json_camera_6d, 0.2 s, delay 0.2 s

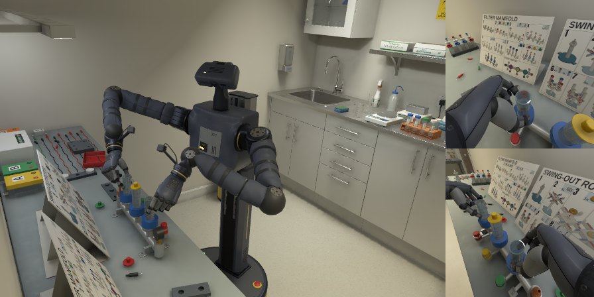R -372 135 1339, 48 87 14, -36 34 -87, 16, tips 15 24 124, 15 66 126, 6 44 64, -10 41 57, -21 41 52. L -244 203 1184, -57 74 37, 11 -37 92, 22, tips 16 -20 124, 16 -71 125, 6 -44 65, -10 -41 58, -21 -40 52. Base. Camera 793, 4 -93 -38
{"right": {"position": [-0.372, 0.135, 1.339], "rotation": [0.804, -0.363, -0.471, -0.357, 0.339, -0.870], "gripper": 0.016, "thumb": [0.015, 0.024, 0.124], "index": [0.015, 0.066, 0.126], "middle": [0.006, 0.044, 0.064], "ring": [-0.010, 0.041, 0.057], "little": [-0.021, 0.041, 0.052]}, "left": {"position": [-0.244, 0.203, 1.184], "rotation": [-0.814, -0.567, -0.127, 0.114, -0.370, 0.922], "gripper": 0.022, "thumb": [0.016, -0.020, 0.124], "index": [0.016, -0.071, 0.125], "middle": [0.006, -0.044, 0.065], "ring": [-0.010, -0.041, 0.058], "little": [-0.021, -0.040, 0.052]}, "base": [0.000, 0.000, 0.000]}

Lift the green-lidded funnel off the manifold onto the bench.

{"right": {"position": [-0.372, 0.135, 1.339], "rotation": [0.804, -0.363, -0.471, -0.357, 0.339, -0.870], "gripper": 0.001, "thumb": [0.015, 0.034, 0.122], "index": [0.016, 0.056, 0.123], "middle": [0.006, 0.045, 0.063], "ring": [-0.011, 0.042, 0.056], "little": [-0.022, 0.042, 0.051]}, "left": {"position": [-0.245, 0.203, 1.184], "rotation": [-0.814, -0.567, -0.127, 0.115, -0.370, 0.922], "gripper": 0.022, "thumb": [0.014, -0.024, 0.124], "index": [0.015, -0.072, 0.125], "middle": [0.006, -0.044, 0.075], "ring": [-0.009, -0.040, 0.066], "little": [-0.021, -0.039, 0.060]}, "base": [0.000, 0.000, 0.000]}
